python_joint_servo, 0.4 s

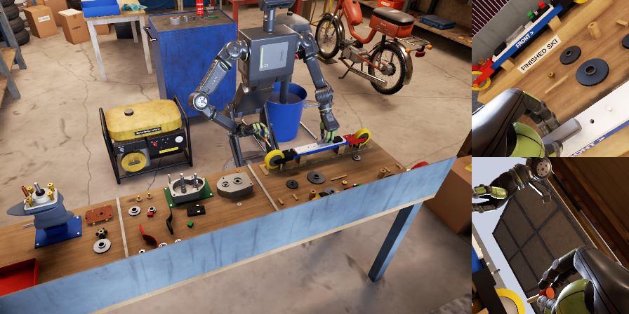R joints 38 50 -108 101 -97 -90 105, 417 -185 109, 100 -2 -7, 7 47 88, 7, tips 17 35 124, 25 56 125, 6 59 126, -10 43 56, -22 42 51. L joints 34 13 -34 101 9 -91 36, 533 95 107, 0 0 -100, -100 1 0, 11, tips 15 -34 124, 24 -60 125, 6 -60 125, -10 -43 56, -22 -42 51. Torso joints 442. Base. Camera 1602 -834 1089, -71 30 -64, 37 93 1
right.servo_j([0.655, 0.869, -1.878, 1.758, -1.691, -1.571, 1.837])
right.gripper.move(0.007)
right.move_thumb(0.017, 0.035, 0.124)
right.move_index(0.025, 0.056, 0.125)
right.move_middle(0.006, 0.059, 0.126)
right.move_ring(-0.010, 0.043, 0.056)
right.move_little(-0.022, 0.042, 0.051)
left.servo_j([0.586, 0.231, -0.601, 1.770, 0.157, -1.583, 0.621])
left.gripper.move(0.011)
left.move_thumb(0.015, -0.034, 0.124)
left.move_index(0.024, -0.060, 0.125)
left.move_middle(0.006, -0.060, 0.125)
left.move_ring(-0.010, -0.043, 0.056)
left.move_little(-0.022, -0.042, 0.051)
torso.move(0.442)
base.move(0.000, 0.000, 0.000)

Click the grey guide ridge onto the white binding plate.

right.servo_j([0.586, 0.730, -1.864, 1.451, -1.756, -1.655, 1.957])
right.gripper.move(0.000)
right.move_thumb(0.017, 0.060, 0.113)
right.move_index(0.021, 0.045, 0.120)
right.move_middle(0.005, 0.043, 0.118)
right.move_ring(-0.010, 0.044, 0.055)
right.move_little(-0.021, 0.042, 0.051)
left.servo_j([0.586, 0.231, -0.601, 1.772, 0.156, -1.584, 0.621])
left.gripper.move(0.000)
left.move_thumb(0.016, -0.050, 0.119)
left.move_index(0.022, -0.052, 0.122)
left.move_middle(0.005, -0.049, 0.120)
left.move_little(-0.021, -0.042, 0.051)
